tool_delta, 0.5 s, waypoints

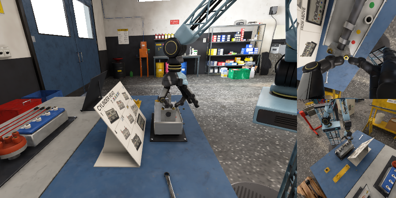R 115 289 696, 0 100 0, 95 0 30, 9, tips 0 -18 158, 30 111 168, 0 15 160, -30 111 167. Base. Camera 465, -1 33 94, 100 3 0

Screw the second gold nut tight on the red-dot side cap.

R501500500500500386504t500498501i500512491m500503500r500514490 B500500500
